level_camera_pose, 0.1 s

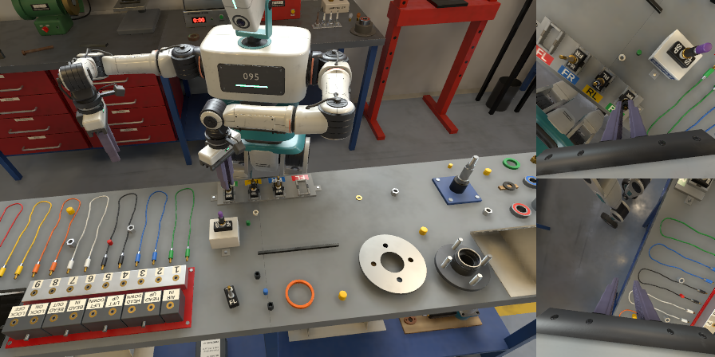R -497 655 737, 0 100 0, 33 0 -94, 34. L -148 729 670, 1 100 0, -58 0 -81, 13. Base. Camera 797, -2 73 68, 100 3 0
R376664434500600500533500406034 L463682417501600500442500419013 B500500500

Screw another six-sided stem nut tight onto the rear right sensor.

L463684417500600500442500419000
